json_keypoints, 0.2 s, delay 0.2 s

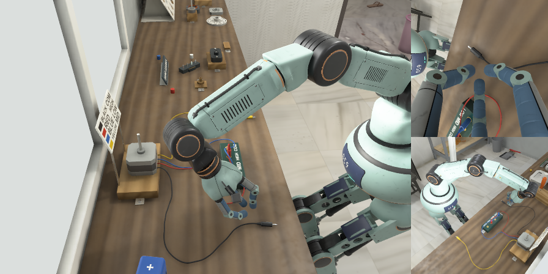R 452 254 75, -57 9 -82, 81 -13 -57, 16, tips 0 -16 147, 14 8 147, -14 8 147. Base. Camera 595 759 723, -7 -77 -64, -100 9 0
{"arm": {"points": [519.7, 244.2, 173.1, 437.0, 256.8, 85.1, 466.5, 252.0, 64.3], "thumb": [0.0, -16.0, 146.5], "index": [14.2, 8.3, 146.9], "middle": [-14.0, 8.0, 146.7]}, "base": [0.0, 0.0, 0.000]}

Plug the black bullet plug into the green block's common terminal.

{"arm": {"points": [504.1, 245.7, 121.5, 407.5, 260.8, 49.5, 432.9, 256.7, 23.8], "index": [14.6, 8.4, 147.0], "middle": [-14.1, 8.2, 146.7]}, "base": [0.0, 0.2, 0.000]}
